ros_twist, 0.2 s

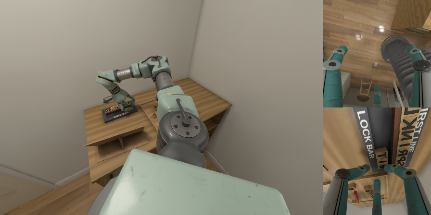R 412 -543 915, -20 -25 -95, 15 -96 22, 40, tips 0 -28 147, 24 14 147, -24 14 147. L 423 161 1088, 0 0 -100, 0 -100 0, 142, tips 0 82 147, 71 -41 147, -71 -41 147. Base. Head -74 43. Camera 49 -81 1411, 20 -70 -68, -96 -27 0

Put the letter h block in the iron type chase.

right_twist: {linear: {x: -0.229, y: -0.011, z: 0.018}, angular: {x: 0.13, y: -0.40, z: -1.48}}
right_gripper: {position: 0.041}
right_thumb: {thumb_x: 0.000, thumb_y: 0.000, thumb_z: 0.000}
right_index: {index_x: 0.000, index_y: 0.000, index_z: 0.000}
right_middle: {middle_x: 0.000, middle_y: 0.000, middle_z: 0.000}
left_twist: {linear: {x: 0.000, y: 0.000, z: 0.000}, angular: {x: 0.00, y: 0.00, z: 0.00}}
left_gripper: {position: 0.142}
left_thumb: {thumb_x: 0.000, thumb_y: 0.000, thumb_z: 0.000}
left_index: {index_x: 0.000, index_y: 0.000, index_z: 0.000}
left_middle: {middle_x: 0.000, middle_y: 0.000, middle_z: 0.000}
cmd_vel: {linear: {x: 0.000, y: 0.000}, angular: {z: 0.00}}
head: {pan: 0.00, tilt: 0.00}
